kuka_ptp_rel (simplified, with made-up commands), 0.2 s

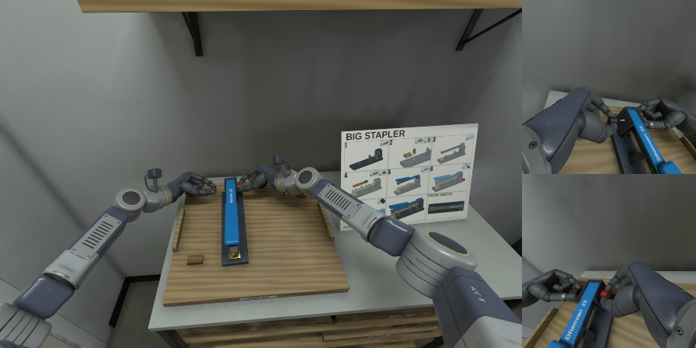R joints 8 65 -78 44 119 -28 6, 650 124 84, -18 82 -54, 98 21 0, 4, tips 15 34 124, 16 61 125, 7 45 63, -10 42 56, -22 42 51. L joints 62 51 -78 70 108 -35 8, 628 218 84, 21 -87 -44, -97 -23 0, 2, tips 14 -34 124, 16 -58 126, 7 -45 63, -10 -43 56, -22 -42 51. Torso joints 562. Base. Camera 118 10 611, 75 7 -66, 10 -100 0

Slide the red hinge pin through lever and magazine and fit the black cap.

R: GRIP(0.0)
L: PTP_REL {A1 -0.68, A2 -0.12, A3 -0.18, A4 0.10, A5 -0.52, A6 0.80, A7 0.63}
L: GRIP(0.0)
